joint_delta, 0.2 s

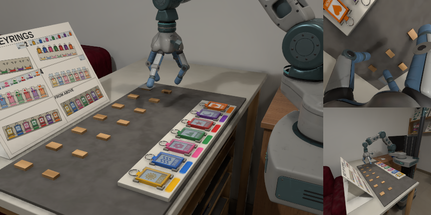R joints 62 -52 34 87 0 60 -11, 568 -224 926, -1 0 -100, 100 1 -1, 56, tips 0 -37 157, 124 0 138, 0 37 157, -124 0 138. Torso joints 592. Camera 106 743 1276, 41 -82 -39, -89 -45 0

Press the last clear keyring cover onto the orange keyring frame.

R436594583362506550465500t500499500i500500500m500500500r500500500
